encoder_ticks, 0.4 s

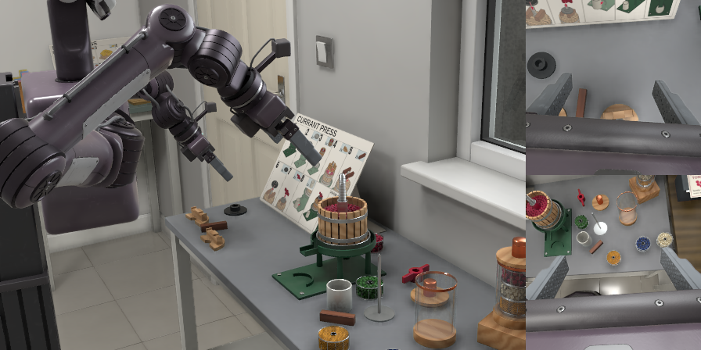R joints 69 124 -21 136 -71 35 -56, 351 -359 435, 63 14 -77, 14 -99 -7, 110. L joints 138 101 -135 144 -69 -27 -55, 408 297 191, 60 -3 -80, -6 -100 0, 95. Torso joints 689. Base. Camera -62 -1411 769, 30 90 -32, 94 -34 -5
2832,3455,1807,3591,1242,2450,1410,110,3614,3200,509,3687,1267,1738,1423,95,689,0,0,2048

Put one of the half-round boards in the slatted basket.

2835,3456,1804,3593,1243,2449,1410,110,3576,3305,546,3683,1257,1722,1337,95,690,0,0,2048
